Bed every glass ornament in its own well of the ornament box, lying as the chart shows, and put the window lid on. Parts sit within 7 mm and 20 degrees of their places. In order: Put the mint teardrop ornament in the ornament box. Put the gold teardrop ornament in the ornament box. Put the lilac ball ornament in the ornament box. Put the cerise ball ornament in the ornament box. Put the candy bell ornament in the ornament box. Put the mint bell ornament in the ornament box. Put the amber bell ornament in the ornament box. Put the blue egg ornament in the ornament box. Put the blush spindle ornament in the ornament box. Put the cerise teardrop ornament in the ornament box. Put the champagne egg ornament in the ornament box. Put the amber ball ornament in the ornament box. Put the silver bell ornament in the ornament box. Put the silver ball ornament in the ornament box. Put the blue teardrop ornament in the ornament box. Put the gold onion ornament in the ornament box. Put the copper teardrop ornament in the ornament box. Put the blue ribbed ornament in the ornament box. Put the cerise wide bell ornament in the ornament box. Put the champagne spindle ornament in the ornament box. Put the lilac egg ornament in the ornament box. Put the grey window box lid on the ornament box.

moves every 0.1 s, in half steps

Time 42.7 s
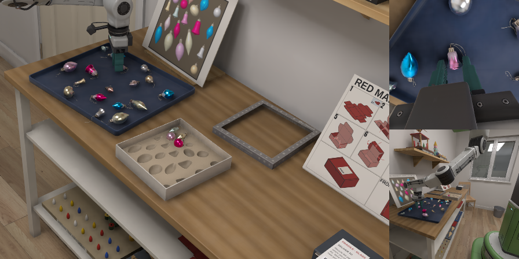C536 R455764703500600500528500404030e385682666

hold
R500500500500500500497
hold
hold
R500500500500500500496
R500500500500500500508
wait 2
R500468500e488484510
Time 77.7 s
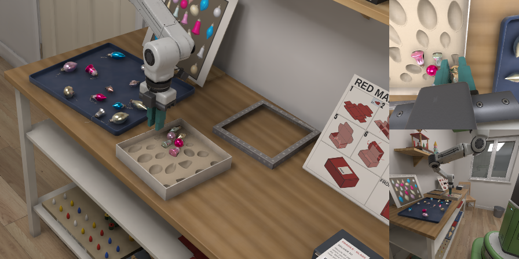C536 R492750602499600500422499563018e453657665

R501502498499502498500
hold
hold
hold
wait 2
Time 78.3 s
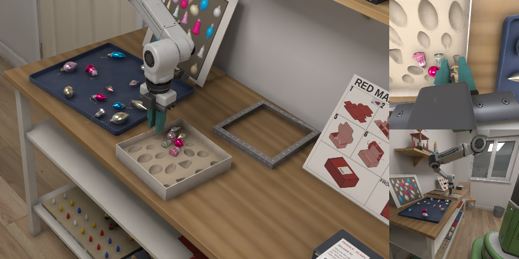C536 R492751602500600500423500564018e453657665

R502506501500508500500
R505514503500516500500
R503534503500514500500
R501550502
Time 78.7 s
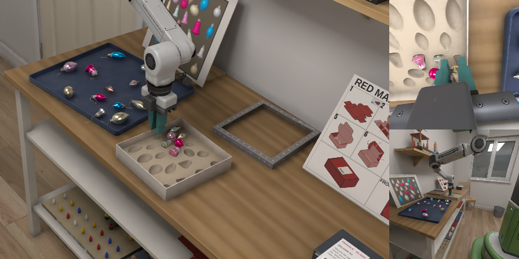C536 R493754602500600500428500569018e453658664

R498546501
R498528501500500500504
R498512501
R500504500
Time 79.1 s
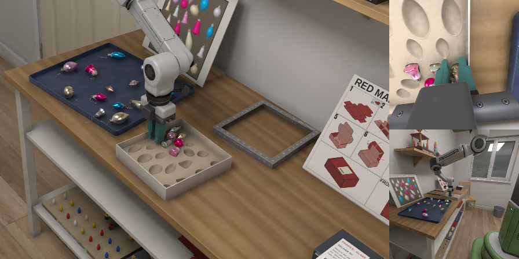C536 R493761602500600500428500570018e453662662

hold
hold
hold
hold
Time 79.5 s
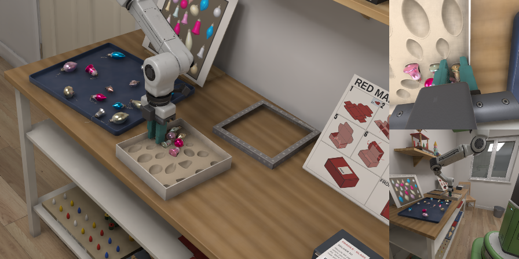C536 R493761602500600500428500570022e453662662

R500464500
R499430502500498500500
R489426522500488500500e484452533
R479446545500476500497e464460541
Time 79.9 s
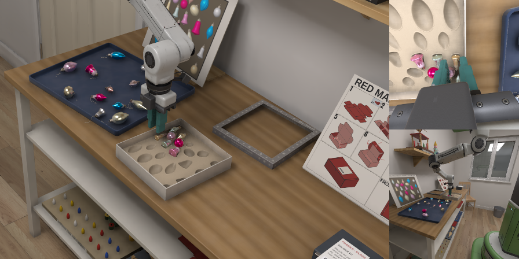C536 R492751604500600500426500567022e451656666

R468468577500460500500e430472553
R457482601500448500500e403482556
R453494615500442500500e390486553
R451498615500440500500e388490544
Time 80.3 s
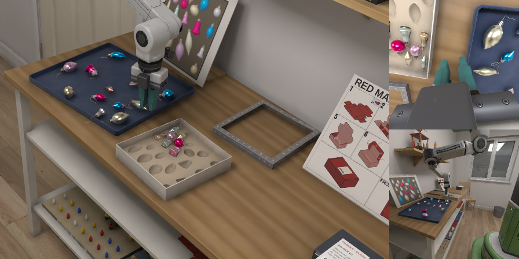C536 R484746623500600500408500538019e433651678

R451500615501438502497e391490534
R451500615501440502500e393486527
R451500615500440500500e397488518
R452500617500440500500e401492511
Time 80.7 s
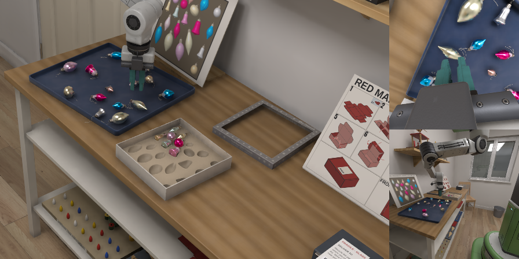C536 R474746648500600500400500495016e410649684

R452498617500440500500e408492505
R451498615500440500500e417494500
R451498615500440500500e424496496
R451500615500440500500e436500493
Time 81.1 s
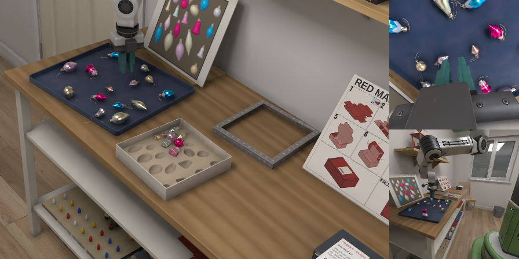C536 R464746672500600500412500452016e392648684

R453500615502440499500e448502492
R453500615502440499500e456504491
R451500615500440500500e467506493
R451500615500440500500e478508494
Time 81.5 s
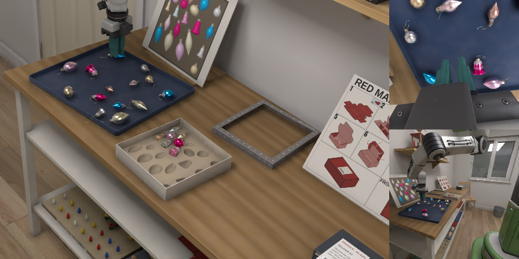C536 R454746697500600500441500419016e383648682

R453504615500440500500e490512494
R453512608502442501500
R462528587502454501500
R473540561502468499500
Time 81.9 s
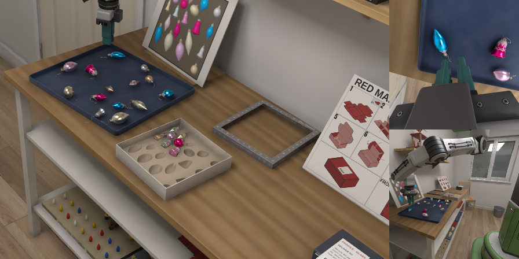C536 R445749719500600500478500402016e382652681

R488540530500484500500
R497530511
R502516499502500499500
hold
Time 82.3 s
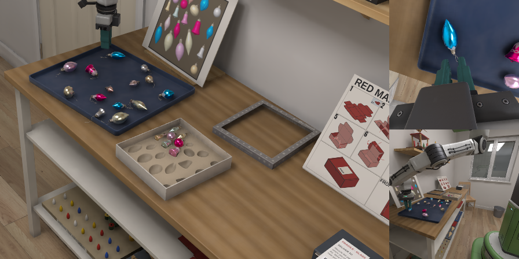C536 R443755723500600500485500401016e385657680

hold
hold
R500500500
hold
R502506499
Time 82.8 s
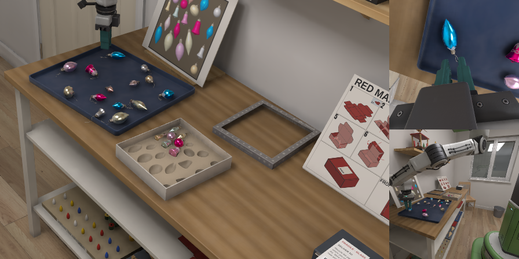C536 R443756723500600500485500401016e385657680

R502514499
R500524500
R499530502500498500500
R500530500500498500497
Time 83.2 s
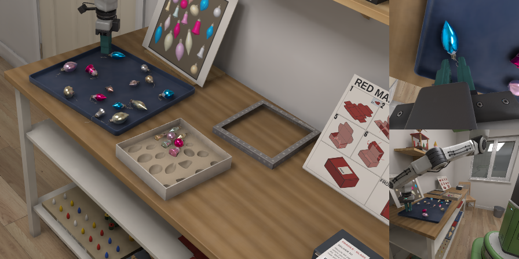C536 R443761724500600500486500401016e387661679

R500522500
R500512500
hold
hold
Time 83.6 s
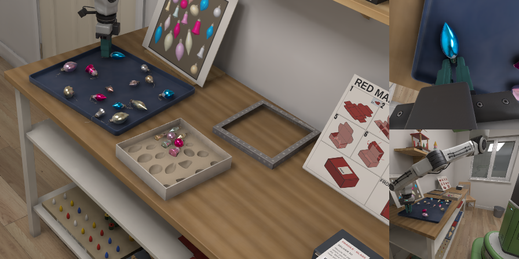C536 R443764724500600500486500401013e388663678

R500498500500500500497
hold
R500500500500500500497
hold
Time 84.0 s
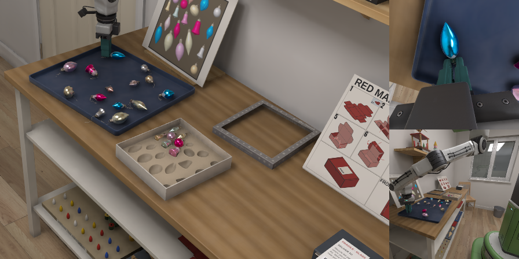C536 R443764724500600500486500401009e388663678

hold
hold
R500468500e491474511
R501438498500502500500e477454515
R505424486500508500500e469448515
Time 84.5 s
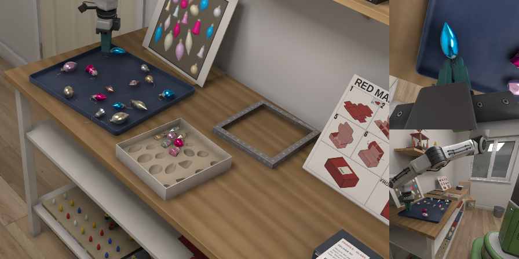C536 R443757724500600500485500401009e386658680

R511434466500518500500e470454510
R523452433500534500500e475462507
R533472404498550501500e485472504
R541488385498558501500e497482505
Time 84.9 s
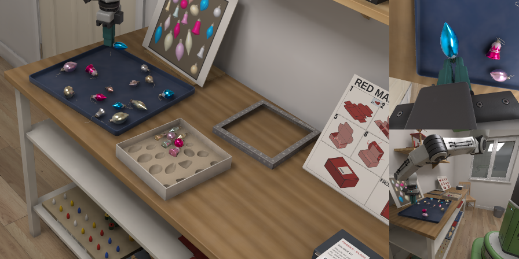C536 R448747711500600500463500407009e381650681

R542496381500562500500e508486506
R541500379500562500500e521492507
R542500381498562501500e531494508
R540498383498562501500e542496509
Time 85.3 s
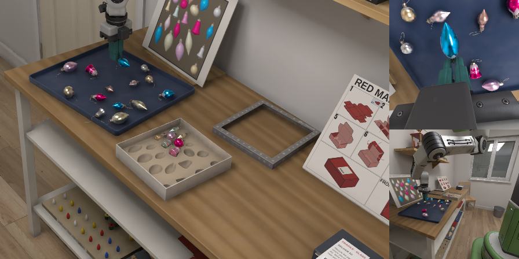C536 R456747685500600500426500433009e384647683

R542498382500562500500e550498509
R542500381500560500500e562502508
R542500381498560501500
R542500381498560501500
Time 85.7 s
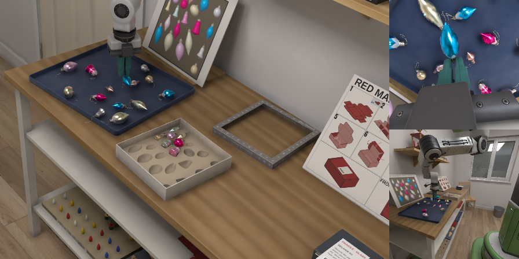C536 R465746661500600500404500471009e397648684

R542500381500562500500
R542500381500562500500
R542498382498562501500e608508485
R542498382498560501500
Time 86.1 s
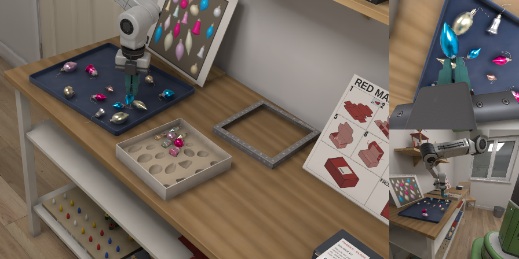C536 R473747635500600500401500517009e417650682

R542498381500560500500
R542500381500560500500
R541502385499560498500
R535504401499552498500
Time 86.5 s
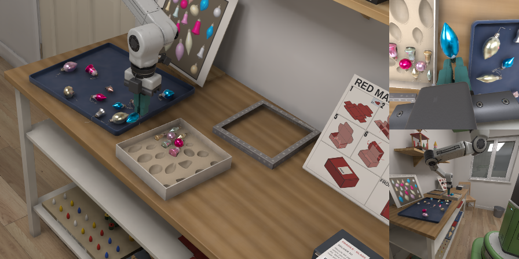C536 R482747611500600500418500557009e441653673

R527508418500542500500
R519512447500528500500
R511514472500514500500
R503508489
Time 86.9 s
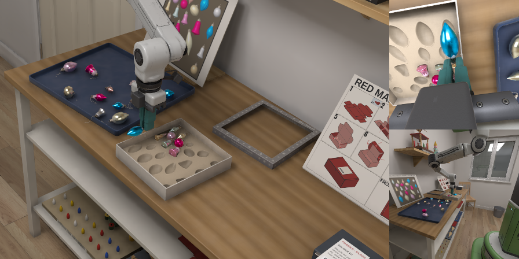C536 R486749598500600501433500574009e452656665

R501502496498502501500
hold
hold
hold
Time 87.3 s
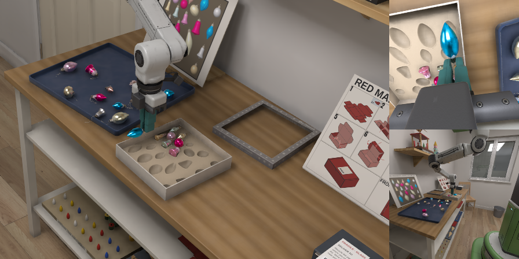C536 R486749598500600500434500575009e452656665

hold
hold
hold
hold
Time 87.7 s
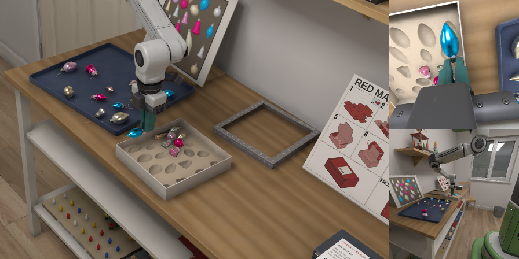C536 R486749598500600500433500575009e452656665

hold
hold
hold
R498502501508500492500
R498504501516500483500
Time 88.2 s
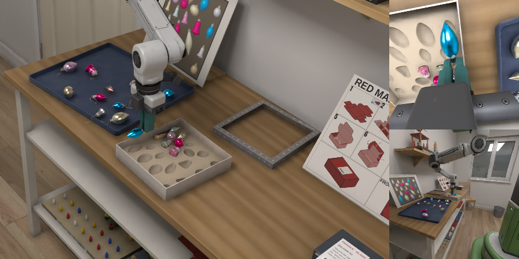C536 R486750598503600503433500575009e453656665

R498506499527500472500
R498506499535500463500
R499506496536500459500
R499508496533500462500
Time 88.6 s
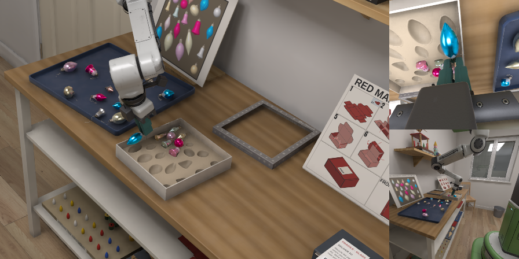C536 R486751598529592526433500575009e459659658

R499528496524500473500
R499546498513500486500
R499544502
R498530501502500499504
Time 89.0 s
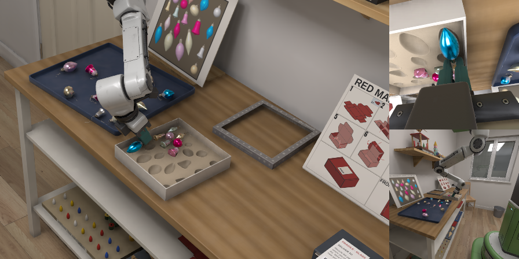C536 R486759598537587533433500574009e462667651

R498514501
hold
hold
hold
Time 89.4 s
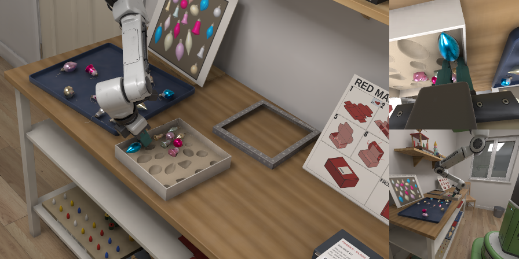C536 R486760598537587534433500574013e462668650

hold
hold
R499464498
R499430502
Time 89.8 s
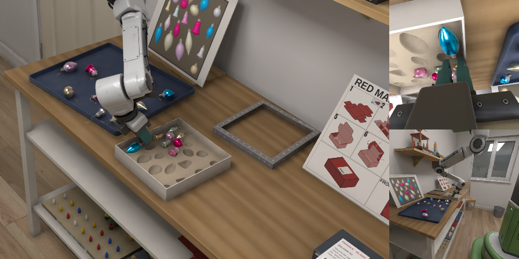C536 R485756597537587533433500575013e462667651

R495426526497498503500
R491444557494496508516
R484468592489494511500
R480486616485492514500
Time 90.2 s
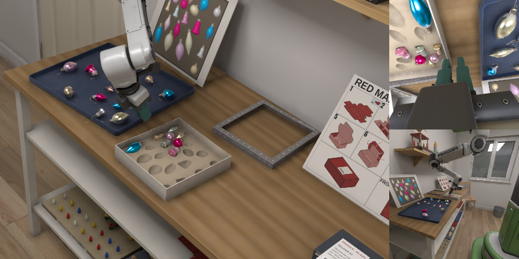C536 R483746612531591529431500572013e456654664

R476498629484490517500e408414586
R476500631482490517500
R476500631482490517500
R478500631481490516500
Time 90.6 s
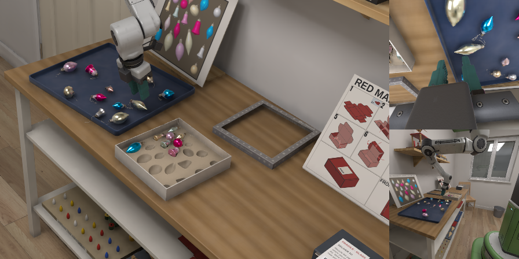C536 R478746639517597520426500567029e437636679

R478502629481490516500e394468538
R478502629481490516500e376506532
R478504629481490514500e383528520
R478508624483492513500e417528508
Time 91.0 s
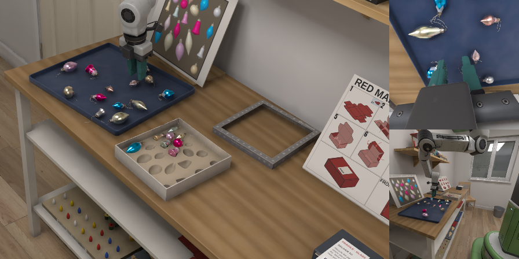C536 R474746667506600507421500561029e414634686

R481524603484494511500
R486540577488496508500
R493542541493498504500
R498534515e498538492
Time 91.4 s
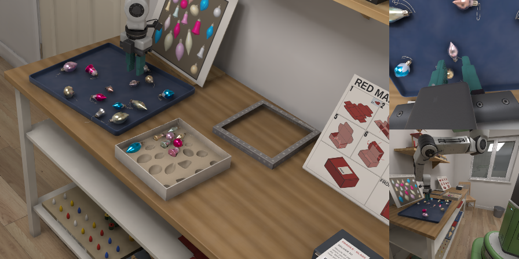C536 R472754680500600499419501559029e407643685

R500518500e496524495
hold
R499500498
hold
hold
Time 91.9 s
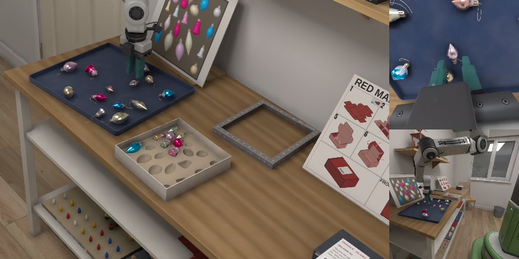C536 R472756680500600500419500559029e406646685

R502510499
R504522501
R504532501
R502534501501500502497
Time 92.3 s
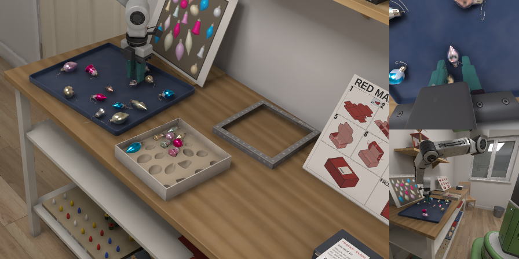C536 R472761681500600500419500559029e408649684

R499528498
R500518500
R500510500
R500502500499500498497
